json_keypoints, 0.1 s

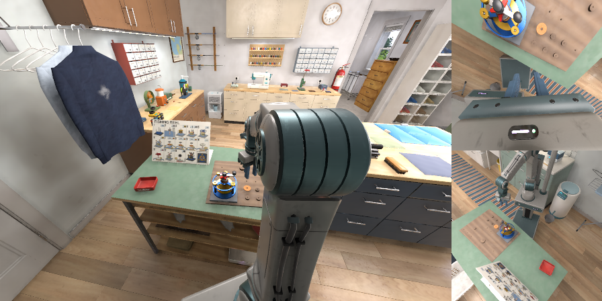R 435 -126 1087, -1 -1 -100, 15 -99 1, 30. Base. Camera 21 125 1540, 78 -26 -57, -31 -95 0
{"arm": {"points": [436.3, -125.3, 1207.1, 431.5, -101.6, 1087.0, 439.1, -150.6, 1087.2]}, "base": [0.0, 0.0, 0.000]}

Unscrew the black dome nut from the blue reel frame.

{"arm": {"points": [477.6, -94.4, 1197.1, 472.6, -70.2, 1077.1, 482.7, -118.8, 1077.1]}, "base": [-0.1, 0.0, 0.000]}
